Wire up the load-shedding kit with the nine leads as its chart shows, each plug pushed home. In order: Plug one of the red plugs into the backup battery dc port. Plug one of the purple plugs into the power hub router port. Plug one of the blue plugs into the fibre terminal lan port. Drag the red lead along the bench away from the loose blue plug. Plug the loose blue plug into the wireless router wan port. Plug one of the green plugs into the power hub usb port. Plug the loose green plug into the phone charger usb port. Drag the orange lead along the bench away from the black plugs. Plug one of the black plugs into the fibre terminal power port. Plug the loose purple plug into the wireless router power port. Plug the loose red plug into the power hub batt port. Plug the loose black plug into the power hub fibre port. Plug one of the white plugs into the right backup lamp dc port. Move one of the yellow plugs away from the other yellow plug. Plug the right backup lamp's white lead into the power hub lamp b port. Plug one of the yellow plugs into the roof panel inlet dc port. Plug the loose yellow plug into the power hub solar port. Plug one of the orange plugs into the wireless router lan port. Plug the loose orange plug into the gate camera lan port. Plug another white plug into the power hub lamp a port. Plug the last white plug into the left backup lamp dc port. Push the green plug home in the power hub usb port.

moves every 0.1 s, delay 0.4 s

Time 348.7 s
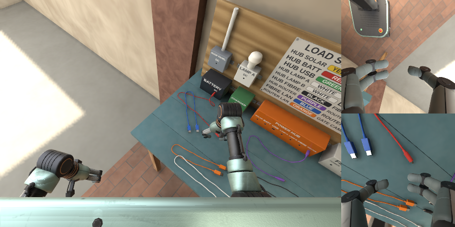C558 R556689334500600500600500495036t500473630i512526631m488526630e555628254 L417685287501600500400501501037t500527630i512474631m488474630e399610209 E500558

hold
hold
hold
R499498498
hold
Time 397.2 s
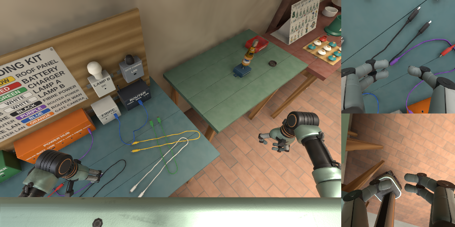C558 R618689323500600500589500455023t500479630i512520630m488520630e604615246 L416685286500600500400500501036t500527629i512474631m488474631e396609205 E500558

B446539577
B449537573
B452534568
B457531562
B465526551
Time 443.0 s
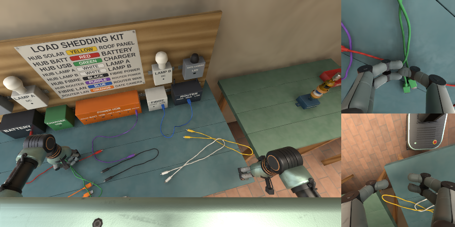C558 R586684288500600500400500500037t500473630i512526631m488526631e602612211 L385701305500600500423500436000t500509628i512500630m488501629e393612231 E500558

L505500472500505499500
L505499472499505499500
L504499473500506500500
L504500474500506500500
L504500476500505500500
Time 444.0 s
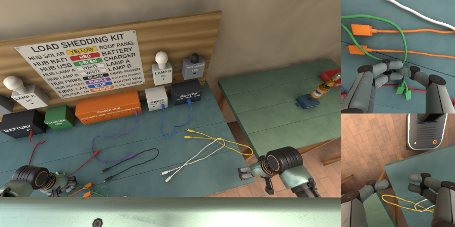C558 R586684288500600500400500500037t500473630i512526631m488526631e602612211 L389701278500600500412500452000t500509628i512500630m488502629e384598212 E500558

hold
hold
L500504500
L500508500
L500506500
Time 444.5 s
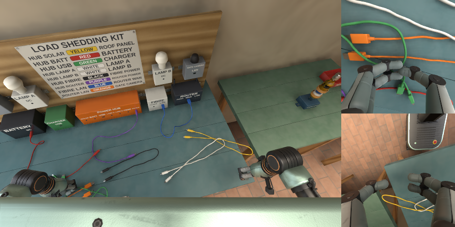C558 R586684288500600500400500500037t500473630i512526631m488526631e602612211 L390701276500600500412500452000t500509628i512500630m488502629e384597212 E500558

hold
hold
hold
Lt500485489i500513491m500510492
Lt500496496i500499497m500497498
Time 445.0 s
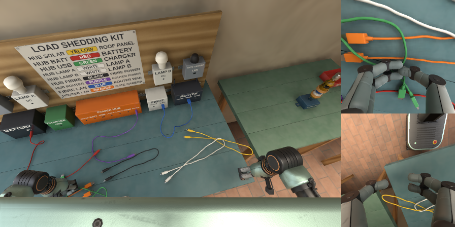C558 R586684288500600500400500500037t500473630i512526631m488526631e602612211 L389704277500600500412500452000t500509628i512500630m488502629e386600212 E500558

Lt500511502i500482501m500482501
Lt500518503i500479501m500477502
Lt500521503i500476501m500476502
Lt500511501i500486500m500484501
Li500494500m500492500
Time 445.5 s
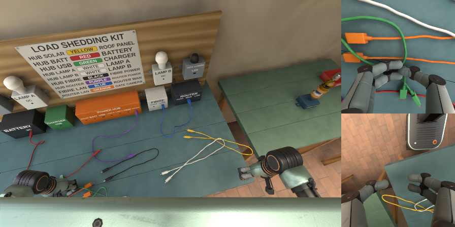C558 R586684288500600500400500500037t500473630i512526631m488526631e602612211 L390704277500600500412500452000t500508627i512498629m488500628e386600212 E500558

Lt500500499
hold
Lt500499500
hold
hold
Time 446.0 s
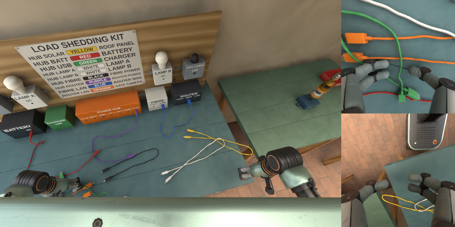C558 R586684288500600500400500500037t500473630i512526631m488526631e602612211 L390704277500600500412500452037t500528630i512474630m488474630e386600212 E500558

hold
hold
L500496499
L500490499
L500484500
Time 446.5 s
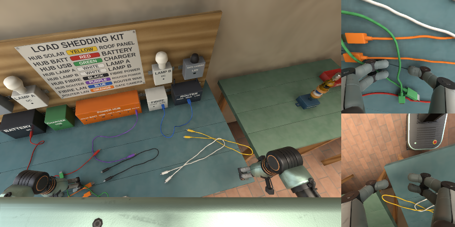C558 R586684288500600500400500500037t500473630i512526631m488526631e602612211 L390704277500600500412500452036t500527630i512474630m488474630e386600212 E500558

L501482500
L501482500
L500483500
L500486499
hold
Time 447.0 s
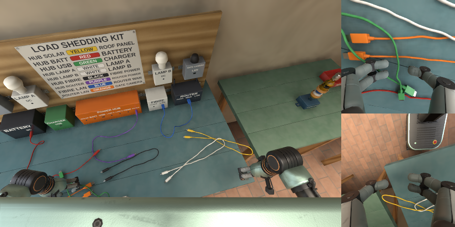C558 R586684288500600500400500500037t500473630i512526631m488526631e602612211 L389699277500600500412500452036t500527630i512474630m488474630e381594212 E500558

hold
hold
L500499500
hold
hold
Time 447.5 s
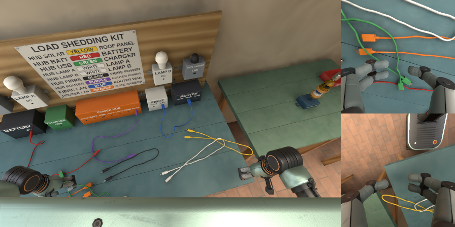C558 R586684288500600500400500500037t500473630i512526631m488526631e602612211 L390693276500600500412500452036t500527630i512474630m488474630e376587214 E500558

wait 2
L493499509500498500500
L485499520500496500500
L478500530500494500500
L475500533500493500500
L477499531500493500500
L483499523500495500500
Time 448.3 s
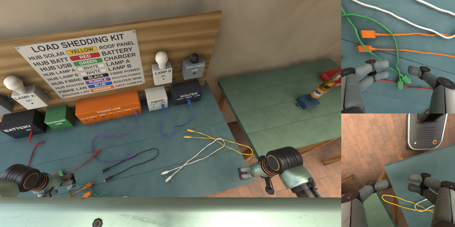C558 R586684288500600500400500500037t500473630i512526631m488526631e602612211 L386693281500600500414500450036t500527630i512474630m488474630e376589217 E500558

L491499512500497501500
L497499503
hold
hold
hold
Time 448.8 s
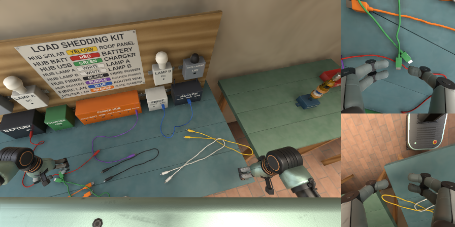C558 R586684288500600500400500500037t500473630i512526631m488526631e602612211 L377693294501600499419500441036t500527630i512474630m488474630e379596224 E500558

hold
L506499491500503500500t500495500i500505501m500505501
L513499482500506500500
L519499472501509500500i500504500m500505500
L521499468501511500500t500496498i500504498m500503498
L519499471500510500500t500500499i500501500m500501500
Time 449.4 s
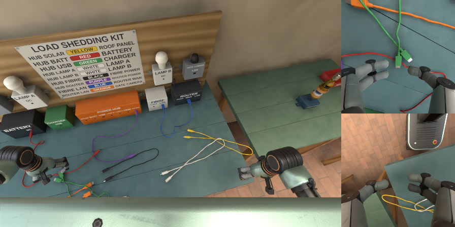C558 R586684288500600500400500500037t500473630i512526631m488526631e602612211 L377693294500600500419500441036t500527630i512474630m488474630e378596224 E500558

L515499479500507499500t500499499i500504499m500504499
L508499489500504499500t500494497i500507497m500508497
Lt500500501i500499500m500499500
hold
hold
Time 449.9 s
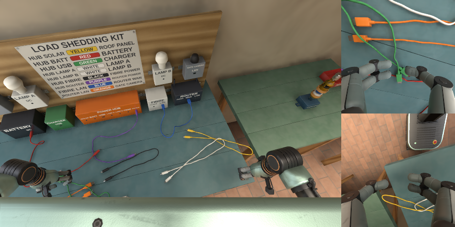C558 R586684288500600500400500500037t500473630i512526631m488526631e602612211 L386693280500600500411500455025t500522629i512480630m488479630e375587216 E500558

Lt500502501m500498501
hold
hold
L502508501500502500500t500497499i500501500m500501500
L504516501500504501500t500491496i500506498m500506498
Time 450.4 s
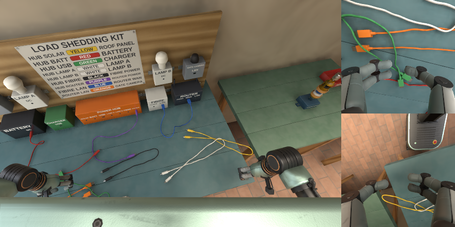C558 R586684288500600500400500500037t500473630i512526631m488526631e602612211 L387693279500600500410501457025t500522630i512480630m488479630e375587216 E500558

L505518501500504500500t500497499i500501500m500502500
L504516501500503500500t500492496i500506497m500507497
L502514501t500502502i500500501m500501501
L501511500t500498499i500504499m500504499
L500509500t500504503i500499502m500498502
L500509499
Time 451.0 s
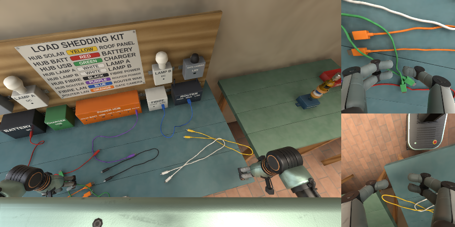C558 R586684288500600500400500500037t500473630i512526631m488526631e602612211 L388699279500600500408500461017t500517628i512483629m488482630e383597214 E500558

hold
hold
Lm500497502
Li500499501
Lt500496501i500503501m500502502
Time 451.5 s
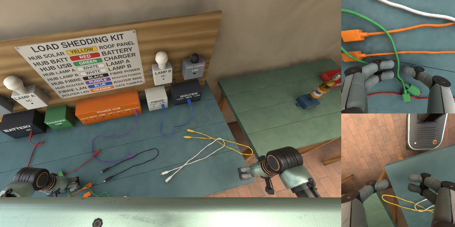C558 R586684288500600500400500500037t500473630i512526631m488526631e602612211 L388704280500600500407501462016t500517629i512484630m488485629e387601213 E500558

Lt500495501i500504501m500503502
Li500505500m500503501
L499503499t500496500i500505500m500504500
Lt500497500i500505500m500505500
Lt500497500i500505500
Lt500497500i500504500m500504500
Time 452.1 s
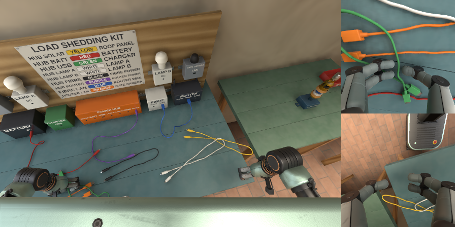C558 R586684288500600500400500500037t500473630i512526631m488526631e601612211 L388704280500600501407501462010t500514629i512486631m488486630e386601214 E500558

Lt500497500i500504500m500504500
Lt500497501i500504501m500504501
Lt500496500i500505500m500499500
Lt500501500i500505500m500499500
Lt500500499i500501499m500501499
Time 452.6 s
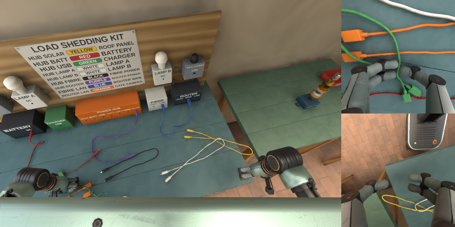C558 R586684288500600500400500500037t500473630i512526631m488526631e601612211 L388704280500600501407501462001t500509629i512493630m488490630e387601213 E500558

Lt500493495i500506496m500507497
Lt500485490i500512492m500513493
L498501499t500481486i500516490m500516491
L499495498
L499489496t500486489m500512494
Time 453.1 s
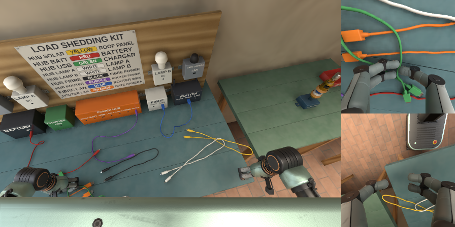C558 R586684288500600500400500500037t500473630i512526631m488526631e601612211 L388704280500600500407501462000t500509629i512494630m488490630e387602213 E500558

L502490487500496500500t500487490i500512493
L506494478500492500500
L509498474500491500500m500511494
L510499477500492500500t500486490
L506500486500495500500m500511494
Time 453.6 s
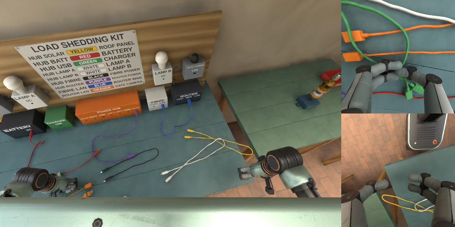C558 R586684288500600500400500500037t500473630i512526631m488526631e602612211 L388702278500600500408500462000t500503626i512499627m488496627e384597212 E500558

Li500512493
Lm500511494
hold
Lt500486490m500512493
Li500513492
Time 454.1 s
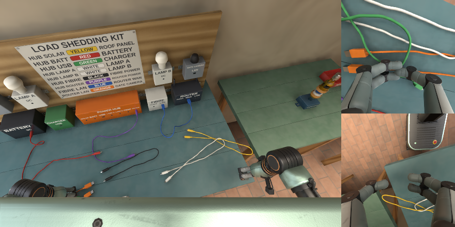C558 R586684288500600500400500500037t500473630i512526631m488526631e602612211 L392701269500600500413500450000t500502626i512499628m488497627e383593208 E500558

hold
L501499500
L501500500
L500504500
L500507499
L500505499
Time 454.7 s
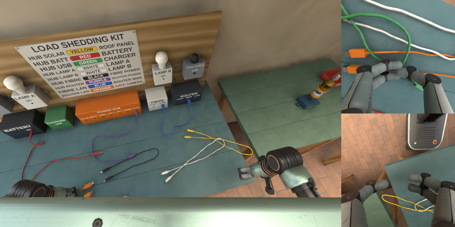C558 R586684288500600500400500500037t500473630i512526631m488526631e602612211 L392701268500600500413500450000t500502626i512499628m488497628e383593207 E500558

L500501500
hold
hold
hold
hold
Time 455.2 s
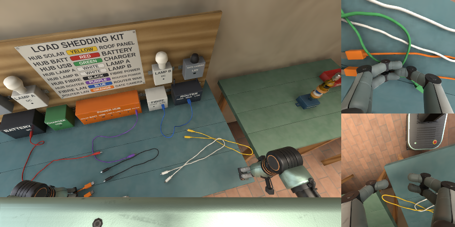C558 R586684288500600500400500500037t500473630i512526631m488526631e602612211 L392703268500600500413500450000t500502626i512499628m488497628e385595207 E500558

L501500500
hold
hold
hold
Lt500487491i500511493m500510494
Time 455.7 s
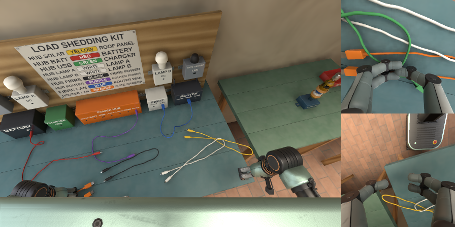C558 R586684288500600500400500500037t500473630i512526631m488526631e602612211 L392703268500600500413500450000t500502626i512499628m488497628e385595207 E500558

Lt500499497i500500498m500500498
Lt500516502i500483502m500485502
Lt500523504i500477502m500480502
Lt500526506i500474503m500476503
Li500484501m500484502
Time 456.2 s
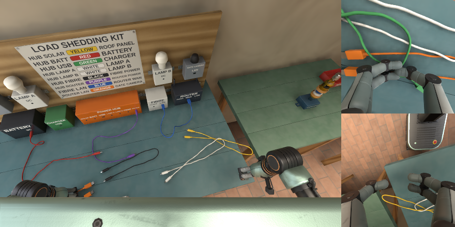C558 R586684288500600500400500500037t500473630i512526631m488526631e602612211 L392704269500600500413500450000t500502626i512499628m488497628e385595207 E500558

Lt500506501i500494500m500488501
Lm500492501
Lt500498499i500501500
Lm500496502
Lm500498502
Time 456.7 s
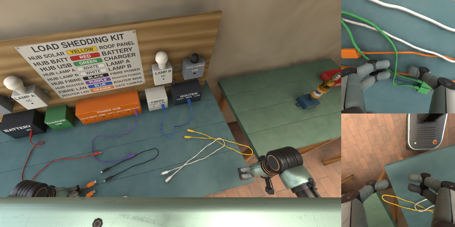C558 R586684288500600500400500500037t500473630i512526631m488526631e602612211 L392703269500600500413500450038t500529631i512473630m488474630e385595207 E500558

Lm500499502
hold
Lm500500502
L500498500
L500492500m500500502
L500486500m500501501
L500482500m500502499
L500482500m500502499
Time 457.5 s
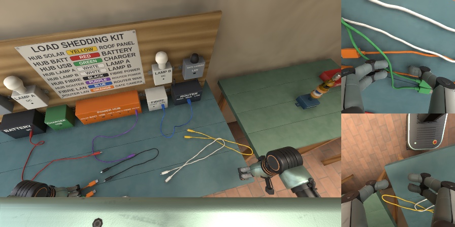C558 R586684288500600500400500500037t500473630i512526631m488526631e602612211 L392703269500600500413500450038t500527630i512474630m488472630e384595207 E500558

L500482499m500502499
L500485500
hold
hold
L501499500
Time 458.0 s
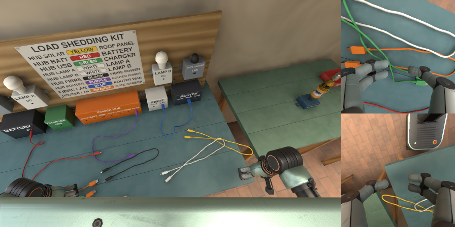C558 R586684288500600500400500500037t500473630i512526631m488526631e602612211 L392696269500600500413500450037t500527630i512474630m488473631e376585210 E500558

hold
L500499499
hold
hold
hold
L495499509500499500500
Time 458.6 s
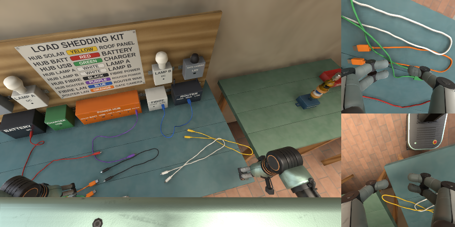C558 R586684288500600500400500500037t500473630i512526631m488526631e602612211 L392693269500600500413500450036t500527630i512474630m488474631e374582212 E500558

L489499519500497500500
L483499529500496500500
L480500533500496500500
L478500536500495500500
L479499535500495500500
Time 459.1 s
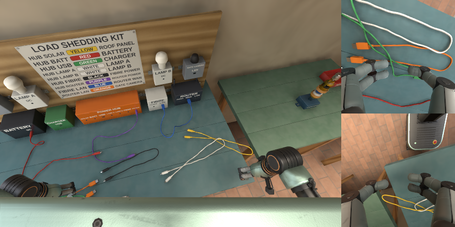C558 R586684288500600500400500500037t500473630i512526631m488526631e602612211 L389693273500600500414500449036t500527630i512474630m488474631e374583214 E500558

L483499529500496501500
L488499520500497501500
L494499510
L498499503
hold
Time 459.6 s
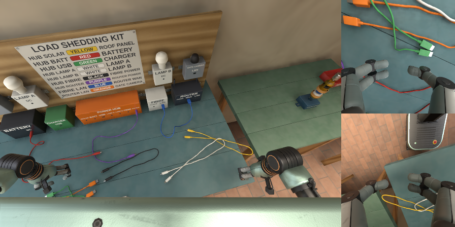C558 R586684288500600500400500500037t500473630i512526631m488526631e602612211 L379693290500600500419500442036t500527630i512474630m488474631e377593222 E500558

hold
hold
L505498495500490500500
L509498490500480500500
L513497485501471500500
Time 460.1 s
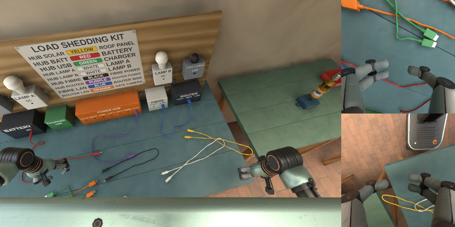C558 R586684288500600500400500500037t500473630i512526631m488526631e602612211 L377693293500600500419500441036t500527630i512474630m488474631e378595224 E500558

L515496483501466500500
L517495482500464500500
L517496482500463500500
L516496482500463500500
L517496482500462500500
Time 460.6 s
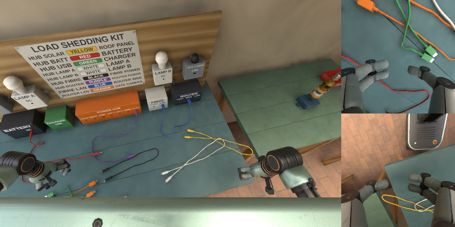C558 R586684288500600500400500500037t500473630i512526631m488526631e602612211 L382692287500600500448500415036t500527630i512474630m488474631e376591220 E500558

L517496483500463499500
L516496483500464499500
L513497485500469500500
L510498489500477500500
L506498494500487500500
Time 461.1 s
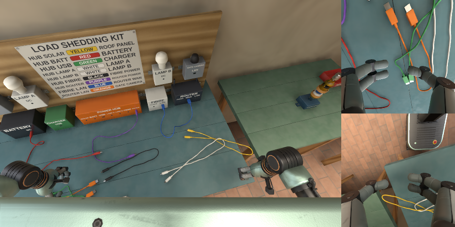C558 R586684288500600500400500500037t500473630i512526631m488526631e602612211 L391690278500600500512500401036t500527630i512474630m488474631e374585215 E500558

L502499498500495500500
hold
hold
B500501500
B500510500
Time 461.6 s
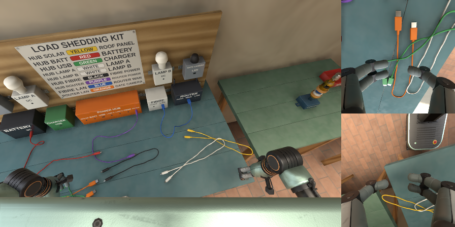C558 R586684288500600500400500500037t500473630i512526631m488526631e602612211 L395689273500600500546501411036t500527630i512474630m488474631e374583213 E500558

L500499499 B500525499
B500539498
B500545498
B500544498
B500532498
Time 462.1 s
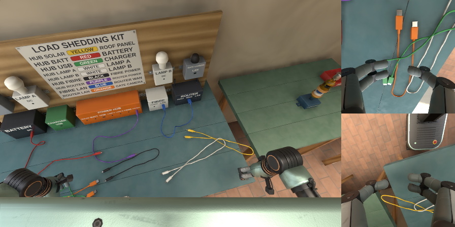C558 R585685288499600500400499500037t500473630i512526631m488526631e599612211 L394688273499600500546501411036t500527630i512474630m488474631e371583213 E500558

B500515499
hold
hold
hold
hold
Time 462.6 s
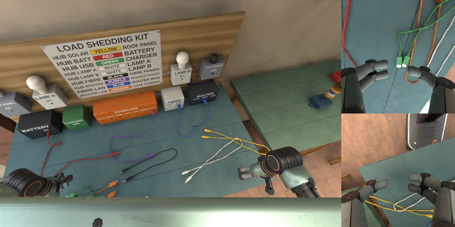C558 R589683288501600500400501500037t500473630i512526631m488526631e607612211 L398690273501600500546500411036t500527630i512474630m488474631e379583214 E500558

hold
hold
hold
hold
hold
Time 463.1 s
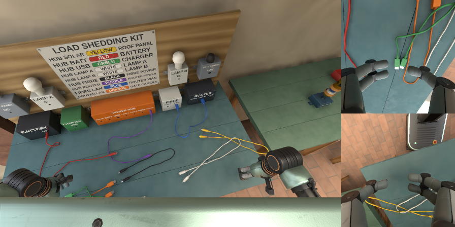C558 R586684288500600500400500500037t500473630i512526631m488526631e601612211 L395689273500600500546500411036t500527630i512474630m488474631e373583213 E500558

hold
L498509502t500496500i500505501m500505500
L496519504500501500500
L497524504500502500500t500496500i500504500
L498522503t500496497i500503498m500504498
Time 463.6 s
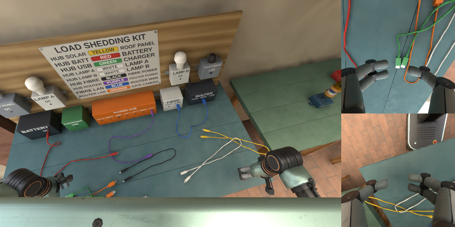C558 R586684288500600500400500500037t500473630i512526631m488526631e601612211 L395689273500600500546500411036t500527630i512474630m488474631e373583213 E500558

L500519502t500499500i500501500m500501500
L500516502500501500500t500498499i500504499m500504499
L499510505500504500500t500493496i500508497m500507497
L496505508500508500500t500501500i500499500m500499500
L494502512500510501500
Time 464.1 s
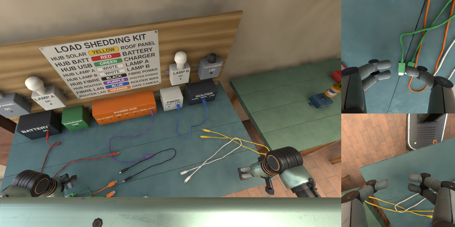C558 R586684288500600500400500500037t500473630i512526631m488526631e602612211 L394700275500600500544500410025t500521629i512479630m488480630e385597210 E500558

L494502512500510501500t500505504
L494503512500510500500t500504504i500498501m500498501
L494503511500510500500
L494506509501507500500t500502504
L496508504t500501504
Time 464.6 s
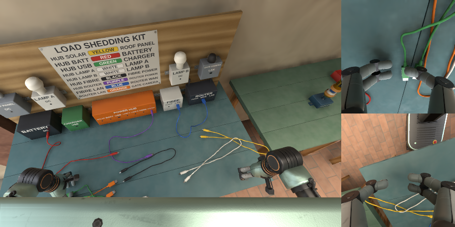C558 R586684288500600500400500500037t500473630i512526631m488526631e601612211 L392703280500600500532500405025t500522627i512480630m488480630e388602213 E500558

L498508501t500501505
hold
Lt500502506
hold
Lt500503506
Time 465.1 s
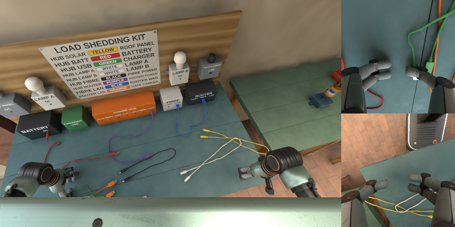C558 R586685288500600500400500500037t500473630i512526631m488526631e601612211 L390703283500600499522499403026t500522627i512479631m488479630e388604216 E500558

L499506500502493500500
L500505501502486500500t500504506
L501503501502483500500
L502503502502485501500
L501503504
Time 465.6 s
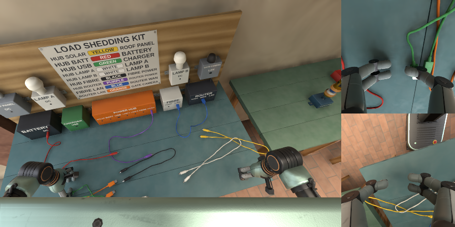C558 R586685288500600501400500500037t500473630i512526631m488526631e601612212 L390702283500600499525499403025t500521629i512479631m488479630e388604216 E500558

L499504506501498500500
L497505507501502500500t500504503
L496505507501503500500t500503502
L497506502501501501500t500502501
L498506498501498501500t500501500
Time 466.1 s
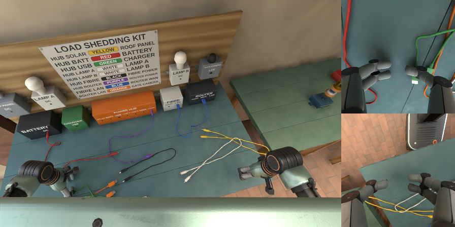C558 R586684288500600500400500500037t500473630i512526631m488526631e601612211 L391702285500600499542499409026t500523632i512479631m488479630e388605216 E500558

L499505496t500500499
Lt500500499
Lt500500499
hold
hold
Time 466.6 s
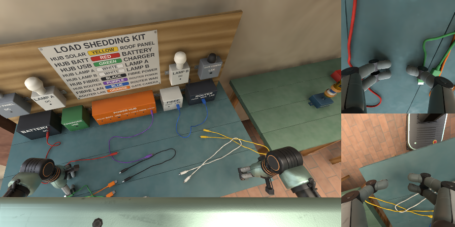C558 R586684288500600500400500500037t500473630i512526631m488526631e601612211 L390704287500600499542499409027t500524632i512479631m488479630e390607218 E500558

hold
Lt500497500i500503500m500503500
Lt500495500i500505500m500505500
Li500505500
Lt500495500i500505500m500505500
Li500505500m500505500
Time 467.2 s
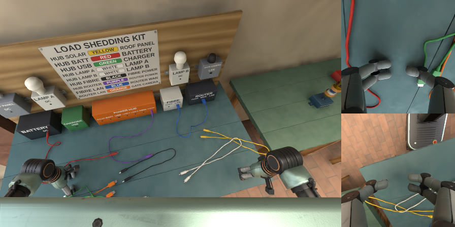C558 R586684288500600500400500500037t500473630i512526631m488526631e601612211 L390704286500600499542499409026t500523630i512480631m488480630e390607217 E500558

Lt500497500i500505500m500505500
Lt500497500i500505500m500505500
Lt500496500i500504500m500505500
Lt500496500i500504500m500504500
Lt500496501i500504501m500504501
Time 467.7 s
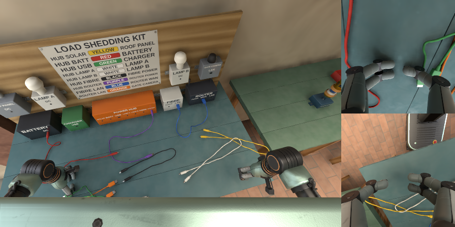C558 R586684288500600500400500500037t500473630i512526631m488526631e602612211 L390704286500600500541500409012t500517629i512487630m488487630e390607217 E500558

Lt500496501i500504501m500504501
Lt500496501i500504501
Lt500496500m500502500
Lt500496500
Lt500494496i500505497m500506497
